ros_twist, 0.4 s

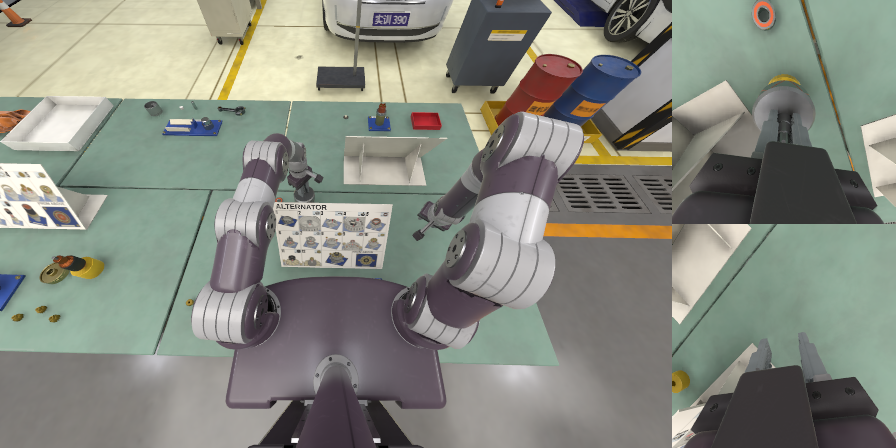R 396 -327 220, 37 -15 -92, -58 -81 -10, 41. L 586 141 130, -1 0 -100, 79 -61 -1, 20. Base. Head 0 62. Camera 11 0 918, 47 0 -88, 0 -100 0

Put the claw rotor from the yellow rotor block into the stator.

right_twist: {linear: {x: 0.000, y: 0.000, z: 0.000}, angular: {x: 0.00, y: 0.00, z: 0.00}}
right_gripper: {position: 0.041}
left_twist: {linear: {x: 0.000, y: 0.000, z: 0.016}, angular: {x: 0.00, y: -0.01, z: 0.00}}
left_gripper: {position: 0.000}
cmd_vel: {linear: {x: 0.000, y: 0.000}, angular: {z: 0.000}}
head: {pan: 0.00, tilt: 0.00}
